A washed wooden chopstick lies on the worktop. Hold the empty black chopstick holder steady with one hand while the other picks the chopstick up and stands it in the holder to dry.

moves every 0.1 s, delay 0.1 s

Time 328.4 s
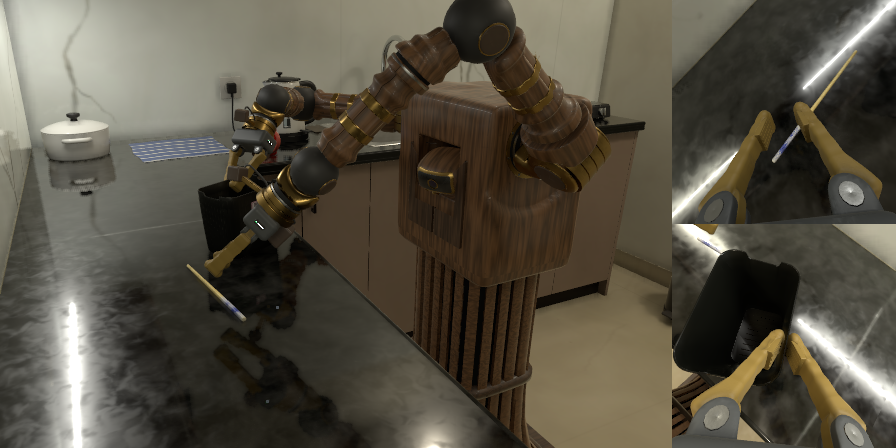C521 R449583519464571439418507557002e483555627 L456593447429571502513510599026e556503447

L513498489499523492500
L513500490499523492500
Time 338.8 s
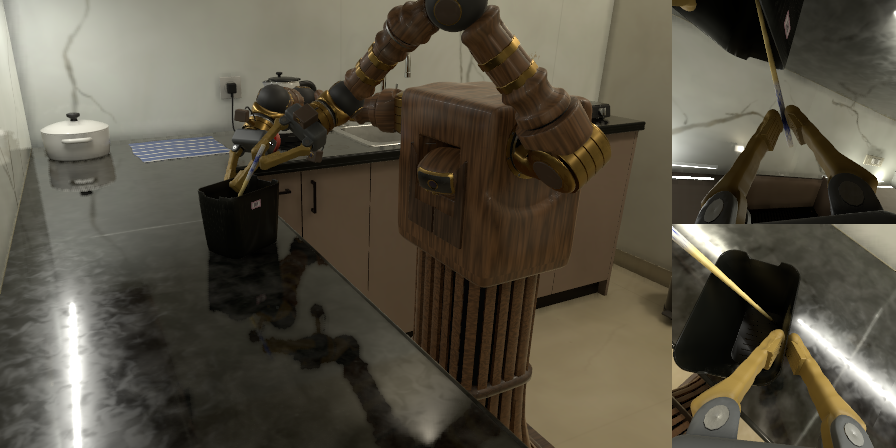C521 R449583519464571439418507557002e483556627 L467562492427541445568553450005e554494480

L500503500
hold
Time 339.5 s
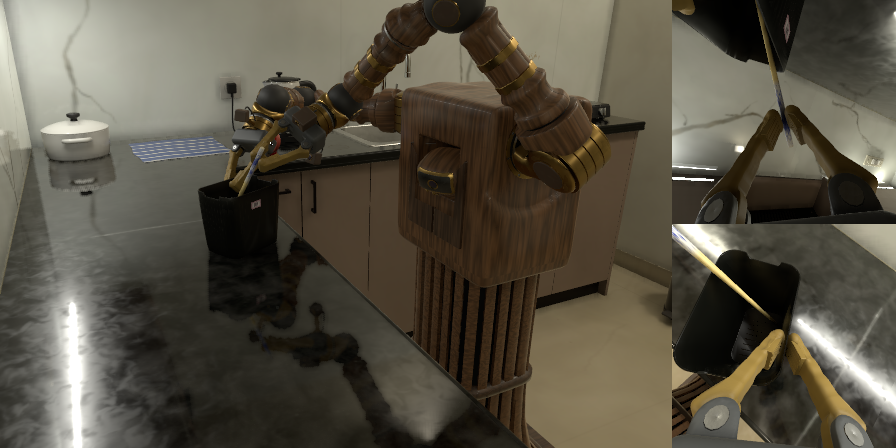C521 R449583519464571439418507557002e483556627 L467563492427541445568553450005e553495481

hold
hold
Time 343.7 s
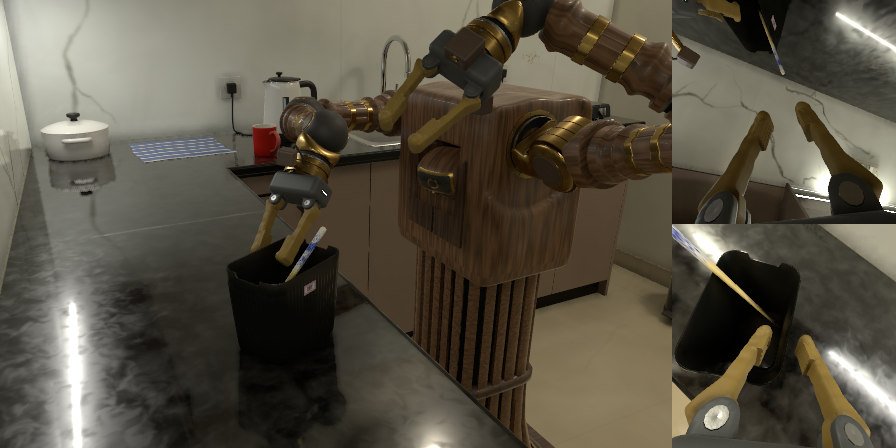C521 R479583433464571439418507557032e491550542 L521533409431563465570545445030e625533407

R504490507
R506479512
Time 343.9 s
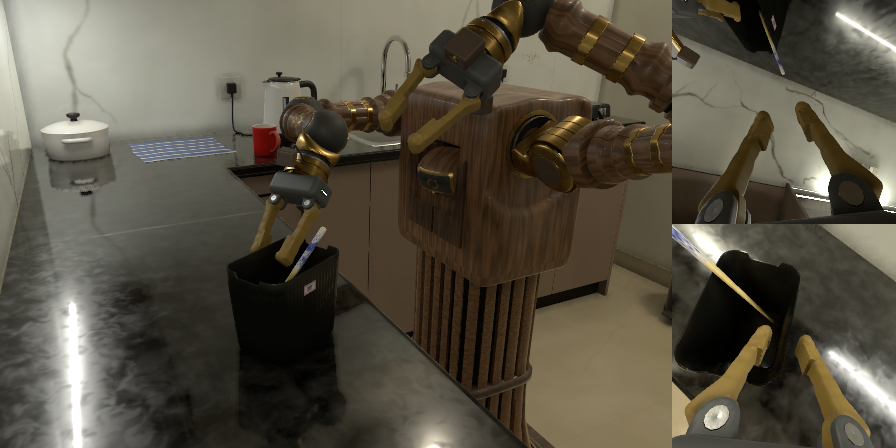C521 R479583433464571439418507557032e491550542 L521533409431563465570545445030e625533407

R507468519
R507461525
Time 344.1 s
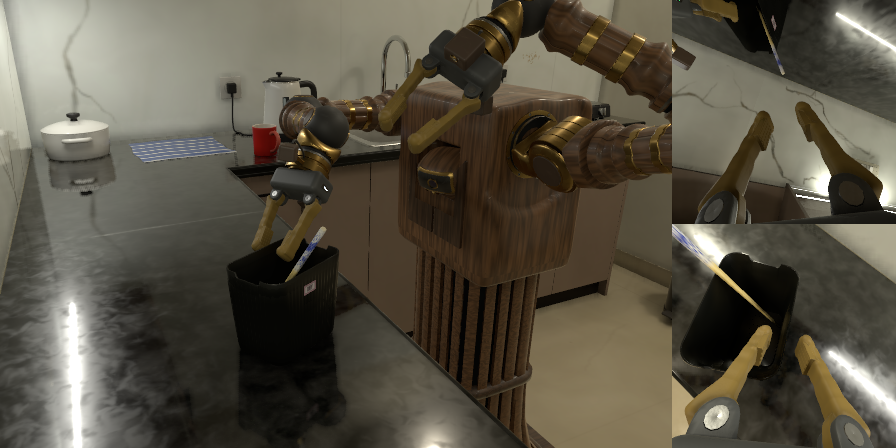C521 R479581435464571439418507557032e490549543 L521533409431563465570545445030e625533407

R505460530e490489519
R504461532
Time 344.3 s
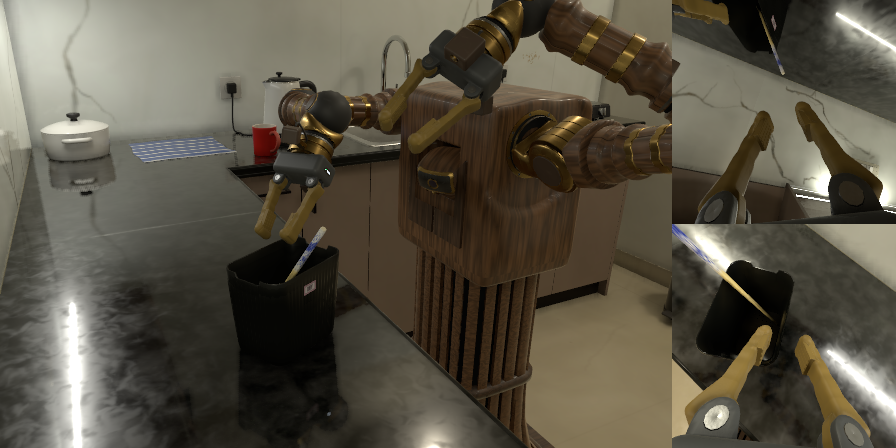C521 R480576437464571439418507556032e488545546 L521533409431563465570545445030e625533407

R503467529
R502472524
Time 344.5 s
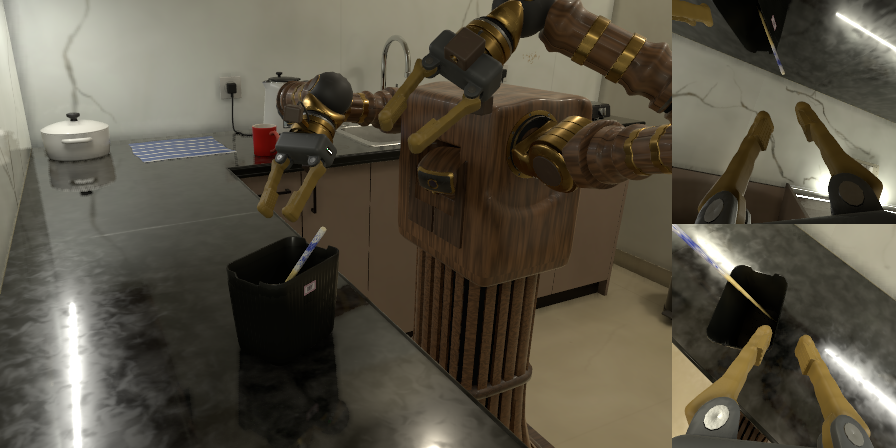C521 R481569442464570439418507556032e486543550 L521533409431563465570545445030e625533407

R502483516
R502491508
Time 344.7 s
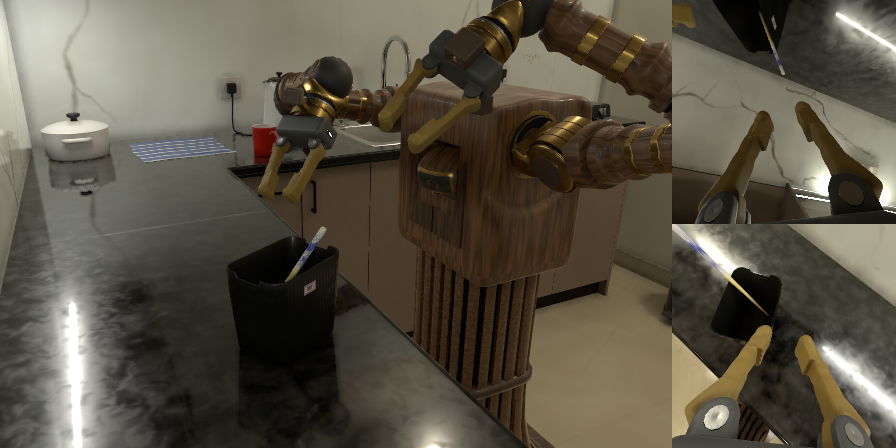C521 R481563448464570439418507556032e485540553 L521533409431563465570545445030e625533407

hold
hold
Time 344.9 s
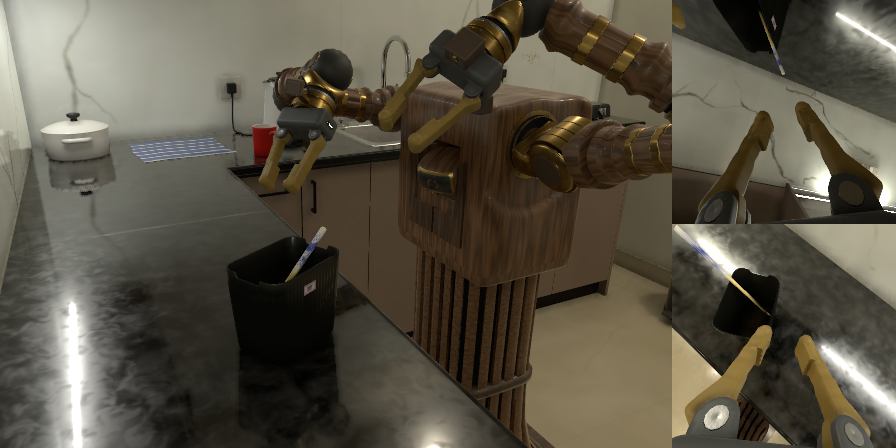C521 R481561450464571439418507557032e485539555 L521533409431563465570545445030e625533407

hold
hold
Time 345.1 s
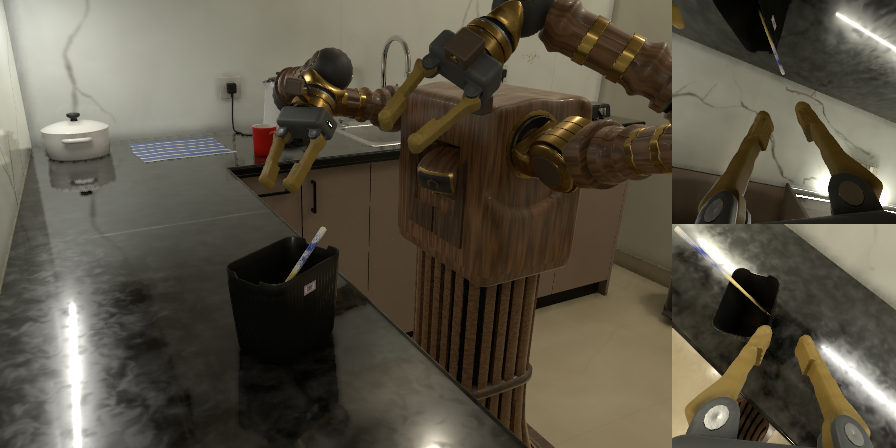C521 R481561450464571439418507557032e485539555 L521533409431563465570545445030e625533407

hold
hold
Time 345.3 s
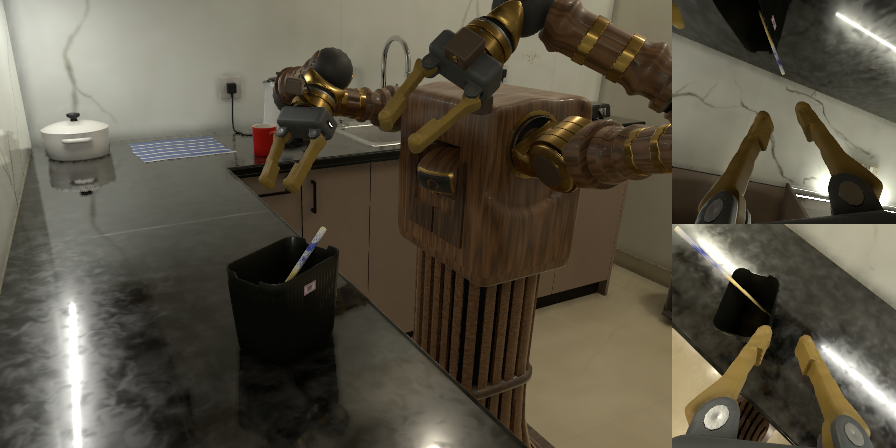C521 R481561450464571439418507557032e485539555 L521533409431563465570545445030e625533407

hold
hold
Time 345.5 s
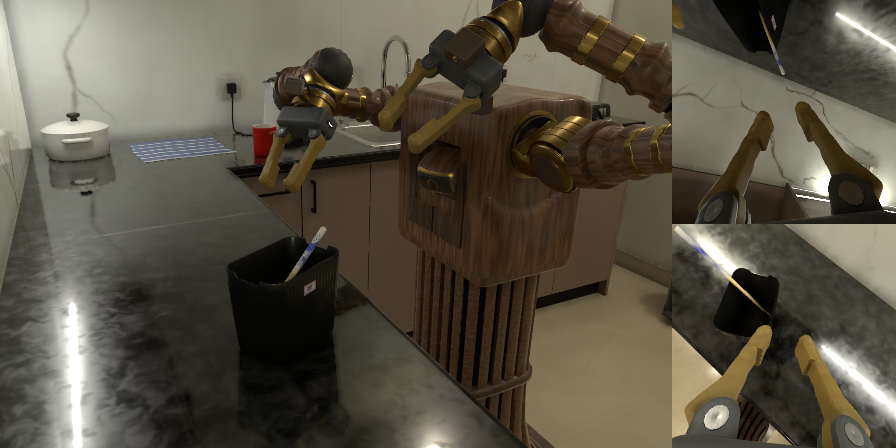C521 R481561450464571439418507557032e485539555 L521533409431563465570545445030e625533407

hold
hold
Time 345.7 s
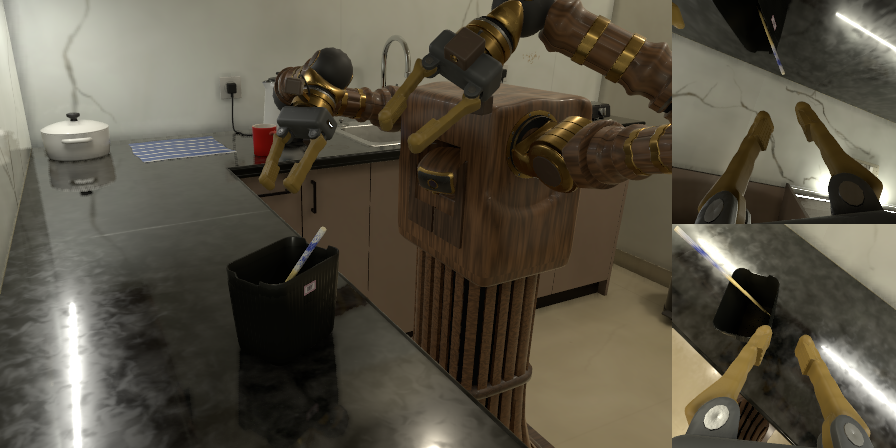C521 R481561450464571439418507557032e485539555 L521533409431563465570545445030e625533407

done
